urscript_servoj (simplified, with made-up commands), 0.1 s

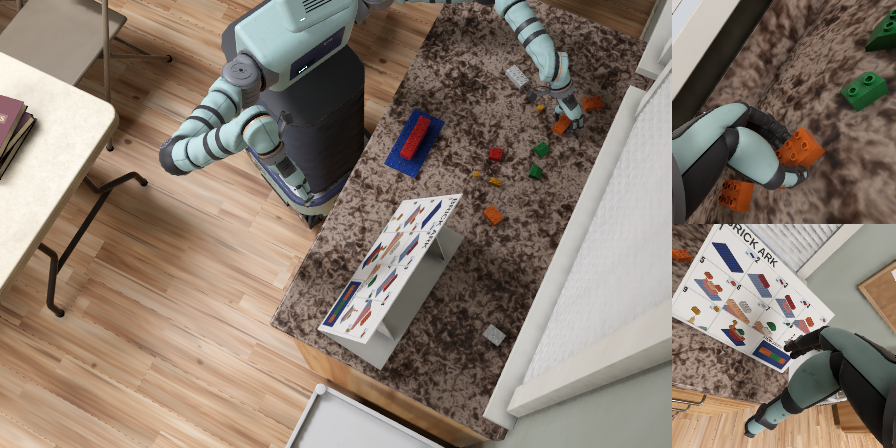R joints 108 90 -43 103 139 -127 85, 476 -314 292, 0 0 -100, 100 0 0, 81, tips 13 -10 103, 18 89 104, 3 90 105. L joints 91 72 -75 64 100 -63 42, 698 420 18, 0 0 -100, -99 -14 0, 30, tips 13 -17 104, 18 -59 105, 4 -59 105. Torso joints 165. Base. Camera 1076 -580 1870, -28 17 -95, 62 78 -5
right: servoj([1.8810, 1.5752, -0.7484, 1.7918, 2.4206, -2.2080, 1.4913])
right: rq_move(0)
right: set_thumb([0.013, -0.010, 0.103])
right: set_index([0.018, 0.089, 0.104])
right: set_middle([0.003, 0.090, 0.105])
left: servoj([1.5909, 1.2548, -1.3175, 1.1161, 1.7470, -1.0970, 0.7416])
left: rq_move(161)
left: set_thumb([0.013, -0.017, 0.104])
left: set_index([0.018, -0.059, 0.105])
left: set_middle([0.004, -0.059, 0.105])
set_torso([0.165])
set_base([0.000, 0.000, 0.0000])

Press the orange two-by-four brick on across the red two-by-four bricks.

left: servoj([1.5895, 1.2571, -1.3171, 1.1186, 1.7466, -1.0963, 0.7418])
left: rq_move(209)
left: set_thumb([0.013, -0.020, 0.104])
left: set_index([0.018, -0.057, 0.105])
left: set_middle([0.004, -0.057, 0.105])
set_base([0.000, 0.000, 0.0004])
